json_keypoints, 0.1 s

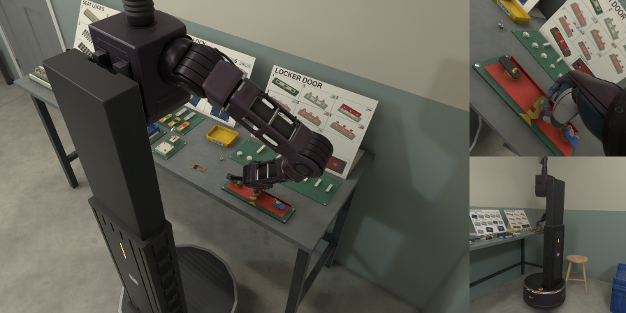R 265 -201 841, -1 1 -100, 96 28 0, 3, tips 13 28 90, 15 49 90, 5 37 58, -8 33 52, -17 33 47. Base. Camera -435 -694 1803, 55 48 -68, 65 -76 0
{"arm": {"points": [265.7, -202.1, 961.2, 254.1, -204.1, 841.2, 275.9, -197.6, 841.2], "thumb": [13.4, 27.8, 90.2], "index": [15.5, 49.4, 90.3], "middle": [5.0, 36.8, 57.6], "ring": [-8.4, 33.4, 51.8], "little": [-17.3, 32.8, 47.0]}, "base": [0.0, 0.0, 0.000]}

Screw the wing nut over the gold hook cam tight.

{"arm": {"points": [263.3, -201.6, 961.2, 253.0, -198.9, 841.2, 274.7, -203.0, 841.2], "thumb": [14.5, 28.8, 89.3], "index": [15.5, 50.8, 90.9], "middle": [5.0, 36.8, 55.9], "ring": [-8.5, 33.5, 50.8], "little": [-16.6, 32.8, 46.4]}, "base": [0.1, 0.0, 0.000]}
